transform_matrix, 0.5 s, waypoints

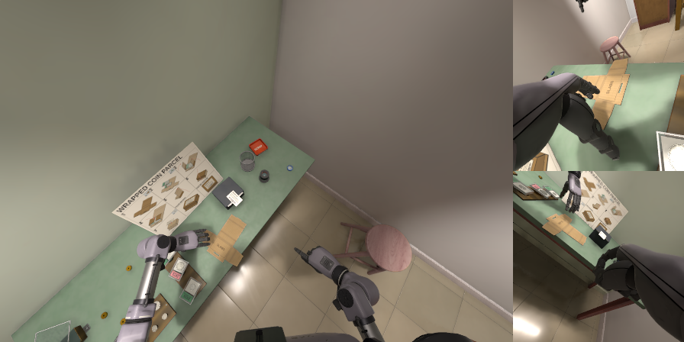R 160 -224 1021, 16 4 -99, 70 70 15, 0, tips 33 78 94, 26 110 121, 5 40 64, -11 38 58, -27 36 55. L 258 285 926, -1 -1 -100, -15 99 -1, 96, tips 15 13 123, 26 -106 124, 5 -106 125, -16 -106 122, -40 -102 103. Base. Camera 219 -5 1834, 40 -4 -91, -9 -100 0
right matrix: -0.696 0.700 0.163 0.160 0.713 0.700 0.042 -0.224 -0.084 0.145 -0.986 1.021; gripper: 0.000; thumb: 0.033 0.078 0.094; index: 0.026 0.110 0.121; middle: 0.005 0.040 0.064; ring: -0.011 0.038 0.058; little: -0.027 0.036 0.055
left matrix: -0.988 -0.154 -0.008 0.258 -0.154 0.988 -0.010 0.285 0.010 -0.008 -1.000 0.926; gripper: 0.096; thumb: 0.015 0.013 0.123; index: 0.026 -0.106 0.124; middle: 0.005 -0.106 0.125; ring: -0.016 -0.106 0.122; little: -0.040 -0.102 0.103
base: 0.000 0.000 0.000

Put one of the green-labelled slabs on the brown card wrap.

right matrix: -0.695 0.700 0.164 0.161 0.714 0.699 0.040 -0.225 -0.086 0.145 -0.986 1.021; thumb: 0.033 0.078 0.095
left matrix: -0.732 -0.682 -0.003 0.234 -0.682 0.732 0.000 0.404 0.002 0.002 -1.000 0.927; thumb: 0.016 0.012 0.123
